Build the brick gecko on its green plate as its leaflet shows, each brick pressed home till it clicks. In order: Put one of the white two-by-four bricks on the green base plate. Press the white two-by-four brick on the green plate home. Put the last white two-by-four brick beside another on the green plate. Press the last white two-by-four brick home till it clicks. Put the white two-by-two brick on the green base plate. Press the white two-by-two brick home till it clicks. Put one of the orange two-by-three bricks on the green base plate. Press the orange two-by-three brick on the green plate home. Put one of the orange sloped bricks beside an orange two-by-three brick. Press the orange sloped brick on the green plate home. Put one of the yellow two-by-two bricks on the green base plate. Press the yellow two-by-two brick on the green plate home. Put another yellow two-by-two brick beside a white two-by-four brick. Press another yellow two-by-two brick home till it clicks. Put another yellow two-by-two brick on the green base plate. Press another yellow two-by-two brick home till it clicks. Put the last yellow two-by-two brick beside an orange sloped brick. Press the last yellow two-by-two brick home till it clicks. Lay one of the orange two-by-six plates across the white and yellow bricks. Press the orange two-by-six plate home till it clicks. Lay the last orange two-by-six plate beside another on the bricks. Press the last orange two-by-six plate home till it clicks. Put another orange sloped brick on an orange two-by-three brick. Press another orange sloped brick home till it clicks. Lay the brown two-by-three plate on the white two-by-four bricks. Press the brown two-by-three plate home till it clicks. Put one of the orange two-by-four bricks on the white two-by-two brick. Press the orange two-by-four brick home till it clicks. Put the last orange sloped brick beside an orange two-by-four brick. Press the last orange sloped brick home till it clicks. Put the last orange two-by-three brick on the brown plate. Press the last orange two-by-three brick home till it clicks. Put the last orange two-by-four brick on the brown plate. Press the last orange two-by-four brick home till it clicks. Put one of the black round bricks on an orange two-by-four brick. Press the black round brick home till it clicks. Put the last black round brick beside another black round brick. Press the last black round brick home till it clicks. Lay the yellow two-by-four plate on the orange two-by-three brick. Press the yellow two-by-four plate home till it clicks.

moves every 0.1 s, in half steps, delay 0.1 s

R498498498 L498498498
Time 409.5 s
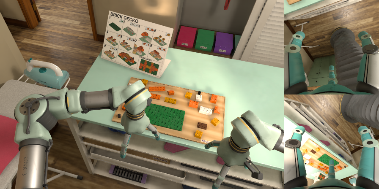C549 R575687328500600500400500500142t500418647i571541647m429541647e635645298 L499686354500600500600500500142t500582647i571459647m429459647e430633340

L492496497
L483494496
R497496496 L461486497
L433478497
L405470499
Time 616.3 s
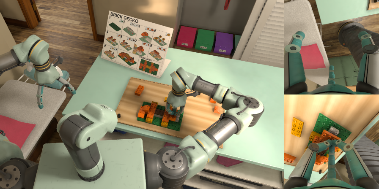C549 R545728414500600500471500404000t500493648i506504648m493504647e599666369 L410688409500600500600500508142t500582647i571459647m429459647e354641368

R499526498
Rt500505497i494496497
R501522497i494497497
hold
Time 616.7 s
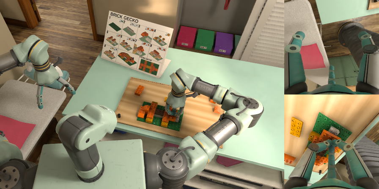C549 R545729414500600500471500404000t500493648i506503647m493504647e599666370 L410688408500600500600500508142t500582647i571459647m429459647e354641368

hold
R502518499t500505497i494498497
R502506499m505498498
R502492499t500509495i489495494m509495494
R503476498t500518489i478488484m520488485
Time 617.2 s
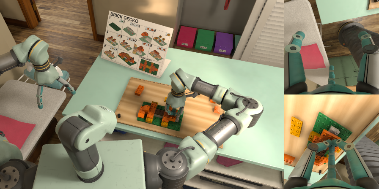C549 R545729414500600500471500404000t500493647i506503647m494504646e599666370 L409688409500600500600500508142t500582647i571459647m429459647e354641368

R506464498501504502500t500526482i468482473m530483474
R528464502502520503500t500526482i469482472m530483474
R557476509502542506500t500525483i470482473m529483475
R601488520501572509500t500514490i481488483m518489484
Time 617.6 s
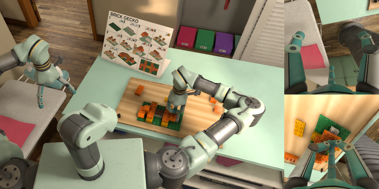C549 R548725415499600500464500407000t500495646i505504646m494503646e601665367 L410688409500600500600500508142t500582647i571459647m429459647e354641368

R640496529499598513500t500492499i504501497m497502497
R666498536497616514500t500477501i521511500m481511500
R679498536496624515500t500480501i522513502m479513502
R683498536494626516500t500481502i519511503
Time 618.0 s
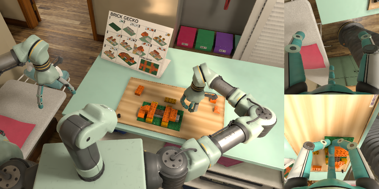C549 R571725420492600501420494441027t500477647i518510646m482510645e607666356 L410688409500600500600500508142t500582647i571459647m429459647e354641368

R682502534493626517500t500491500
R673522535490622517500
R658540531489612515500e491512518
R621540523491584511500
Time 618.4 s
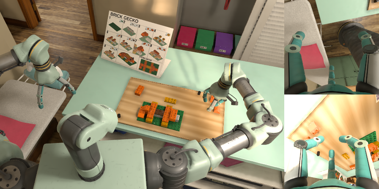C549 R598728426484599504401484503047t500469647i527516647m473516647e609667353 L410688409500600500600500508142t500582647i571459647m429459647e354641368

R578528514495556506500
R539512507
R516502501500514500500
hold
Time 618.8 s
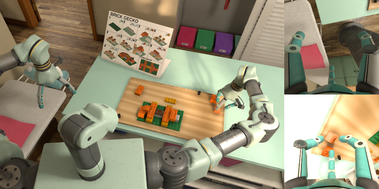C549 R608732429482598505406481527047t500468647i527516647m473516647e608668356 L410688409500600500600500508142t500582647i571459647m429459647e354641368

hold
R498498497500500500500
hold
R496496498499500498500t500504500i495497500m504498500
R487490502496500488500t500505500m505497500
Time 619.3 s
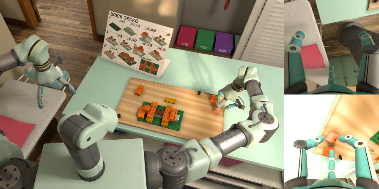C549 R608732429482598505406481528047t500468647i527516647m473516647e608668356 L410688409500600500600500508142t500582647i571459647m429459647e354641368

R475482505493500476500t500505500i495497500
R469482507491500470500t500505500i495497499m505497500
R469486507492500471500t500505500i495497500m505497500
R479492505494500480500t500505500i495497500
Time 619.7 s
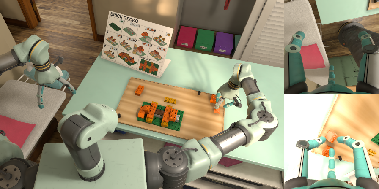C549 R606730429491600502404490528035t500474646i522513647m478513647e607667357 L410688409500600500600500508142t500582647i571459647m429459647e354641368

R488496501496500488500t500505500i495497500m505497500
Rt500505500i495497500m505497500
Rt500505500i495497500m505497500
Rt500505500i495497500m505497500
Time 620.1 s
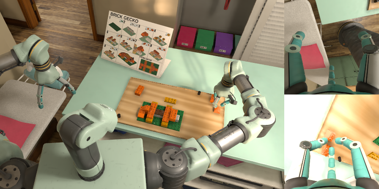C549 R604730430500600500404500528021t500481647i516509647m484509647e606666359 L410688409500600500600500508142t500582647i571459647m429459647e354641368

Rt500505500i495497500m505497500
Rt500505500i495497500m505497500
Rt500505500i495497499m505497499
Rt500505500i495497499m505497499
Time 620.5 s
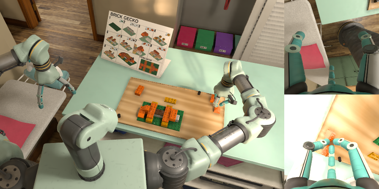C549 R604730430500600500404500528010t500486647i511506647m489507647e606666359 L410688409500600500600500508142t500582647i571459647m429459647e354641368

Rt500505500i495497500m505497500
Rt500505500i496498500
Rt500505500i496498500m504498500
Rt500505498i494496497m506496497
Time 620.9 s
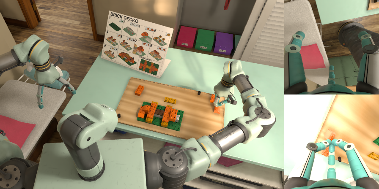C549 R604730430500600500404500528000t500492647i507504648m493504648e606666359 L410688409500600500600500508142t500582647i571459647m429459647e354641368

Rt500505497i493496496m507496496
Rt500505497i492495496m507496496
R501502497i493496496
R507512495
R514528493
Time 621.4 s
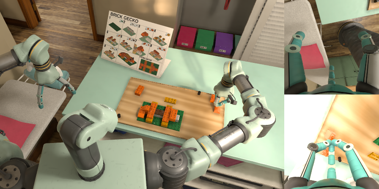C549 R604731430500600500404500528000t500492647i506503648m494504648e606667359 L410688409500600500600500508142t500582647i571459647m429459647e354641368

R520542491
R519542489
R514532493
R508518494
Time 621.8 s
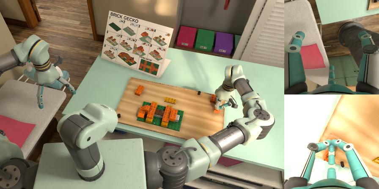C549 R607736429500600500404500528000t500492647i506503648m494504648e606669359 L410688409500600500600500508142t500582647i571459647m429459647e354641368

hold
R492500496
R482498495m506497497
R468498496
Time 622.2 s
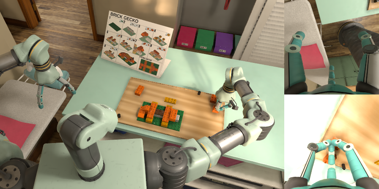C549 R607738429500600500404500528000t500492647i506503648m493503647e606670358 L410688409500600500600500508142t500582647i571459647m429459647e354641368

R458496492
R461496493
R471496493t500504498
Ri494497497
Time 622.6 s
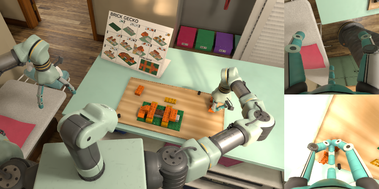C549 R602738428500600500404500528000t500492647i506503648m493503648e606670358 L410688409500600500600500508142t500582647i571459647m429459647e354641368

R491492497499500503500
R499472498503500508500m505496496
R503454498504500517500i494497496
R509454499508500526500
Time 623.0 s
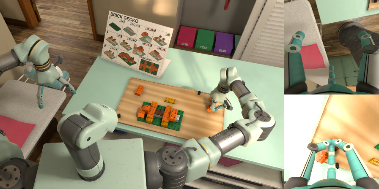C549 R601736428497600501404497528000t500492647i506503648m493503647e607669357 L410688409500600500600500508142t500582647i571459647m429459647e354641368

R512466496510500532500i495497497m505497497
R509482499508500526500t500497499i501501499m499501499
Rt500484500i514508500m487507500
R499494498503500508500t500480500i521513500m479512500
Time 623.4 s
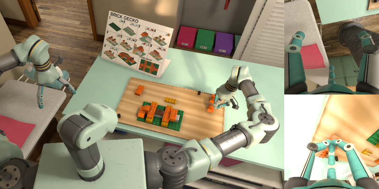C549 R602732428483599504405483528001t500491647i507504647m492504647e608668355 L410688409500600500600500508142t500582647i571459647m429459647e354641368

Rt500479500i520512500m480511500
hold
Rm495503500
Rt500499500i502501500
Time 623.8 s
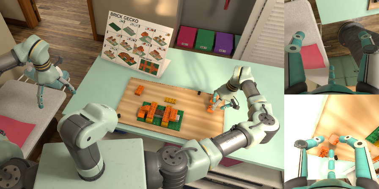C549 R602732428481598505406481528048t500468647i527516647m472515647e608669354 L410688409500600500600500508142t500582647i571459647m429459647e354641368

hold
hold
R499496498
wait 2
R486496505500508500500
R476500512500514500500
R476512512500514500500
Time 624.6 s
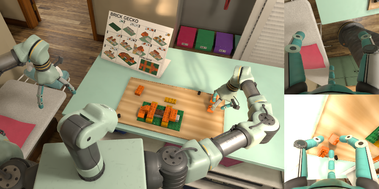C549 R602732429481598505406481529048t500468647i528516647m472515647e608669355 L410688409500600500600500508142t500582647i571459647m429459647e354641368

R483528507
R491540501
R494544499t500504500i496497500m504498500
R498534497t500512500i489494500m511494500
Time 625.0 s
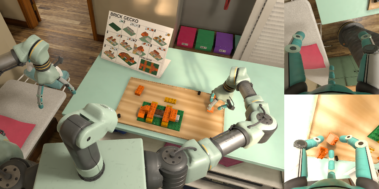C549 R599736430482598506408481534048t500468647i528516647m472515647e607671356 L410688409500600500600500508142t500582647i571459647m429459647e354641368

Rt500512500i489494500
Rt500504499i495497498m506497498
Rt500504497i491495495m510496495
Rt500507495i485492492m515493492
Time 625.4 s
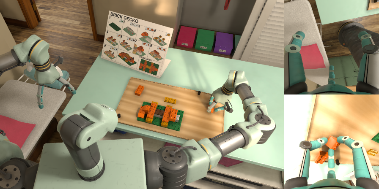C549 R599740430481598506408480534031t500479646i522512647m478511647e607672356 L410688409500600500600500508142t500582647i571459647m429459647e354641368

R499498498t500508496i485493493m515493493
hold
hold
hold
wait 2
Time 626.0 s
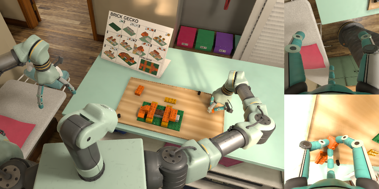C549 R599740430482598506408481534024t500484643i521508645m479507645e607672356 L410688409500600500600500508142t500582647i571459647m429459647e354641368

R485480493
R467458484502498499500m514497494
R427428468503498498500t500501500
R385410451507496495500
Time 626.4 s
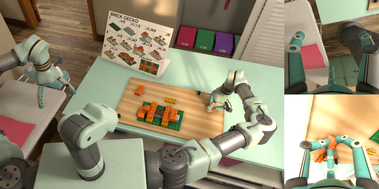C549 R595736429482598507408481533023t500486642i521507645m479507645e608670354 L410688409500600500600500508142t500582647i571459647m429459647e354641368

R351422436507494493500
R333448428507492493500
R329474426505492494500
R337490430507494495500e494498516
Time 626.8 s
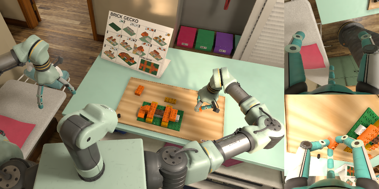C549 R572726419486599510406484530023t500486642i521507645m479507645e611668349 L410688408500600500600500508142t500582647i571459647m429459647e354641368

R371496444505494497500e490500524
R408496459e490500524
R448496475e493504517
hold
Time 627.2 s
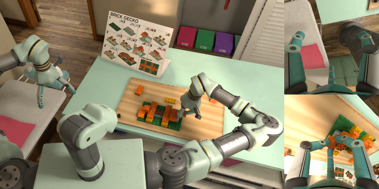C549 R556726412488598512405485527023t500486642i521507645m479507645e610668352 L410688409500600500600500508142t500582647i571459647m429459647e354641368

hold
hold
hold
R499502498501498502500
R499508498499496503500
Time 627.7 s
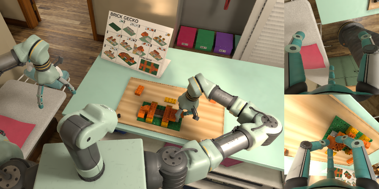C549 R554726411487598512405484527023t500486642i521507645m479507645e609668352 L410688409500600500600500508142t500582647i571459647m429459647e354641368

R497520499
R496530498
R492530498
R490524500
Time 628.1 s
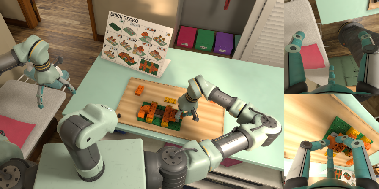C549 R554730411486598511405483525023t500486642i521507645m479507645e609669352 L410688409500600500600500508142t500582647i571459647m429459647e354641368

R491516501
R493510500
R498506504
R498502508
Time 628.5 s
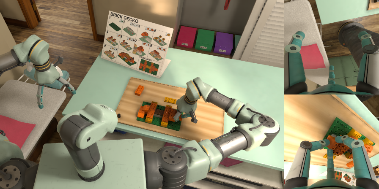C549 R553732412486598511405483525023t500486642i521507645m479507645e609670353 L410688409500600500600500508142t500582647i571459647m429459647e354641368

R500500510496500498500
R498498508489500495500
R498500504485500496500
R497502499484500499500
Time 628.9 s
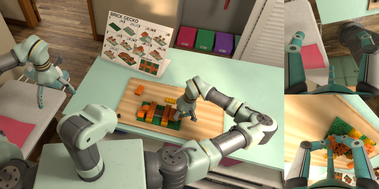C549 R553733413487599508404485526023t500486642i521507645m479507645e608671355 L410688409500600500600500508142t500582647i571459647m429459647e354641368

R498504497
R497506495
R497508495
R497510495m514498495
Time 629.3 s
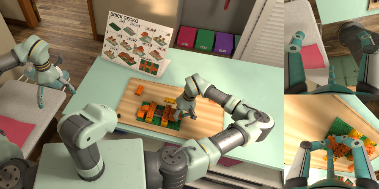C549 R553733413487599503405487527023t500486642i521507645m479506645e606671358 L410688409500600500600500508142t500582647i571459647m429459647e354641368

hold
hold
R498500494
R499496496i490498497m510498497
R503494493i496499499m504499499
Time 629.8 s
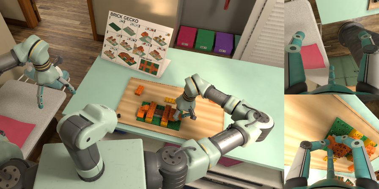C549 R552734413487599503405487527023t500486642i521507645m479506645e606671358 L410688409500600500600500508142t500582647i571459647m429459647e354641368

R505494494t500499500i501500500m499500500
R509496492t500497500i502501500m498501500
R510496493t500496501i503502500m498502500
Rm498502500
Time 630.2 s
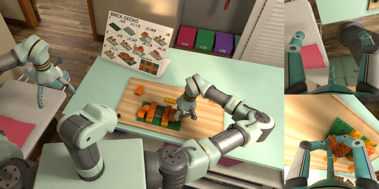C549 R553733413487599503404487527027t500484642i523508645m477507645e607671357 L410688409500600500600500508142t500582647i571459647m429459647e354641368

Rt500498500i501501500
R501490497
R499480498499500498500t500495501i500502500m500502500
R491468501498500490500t500493503i500504501m500504501
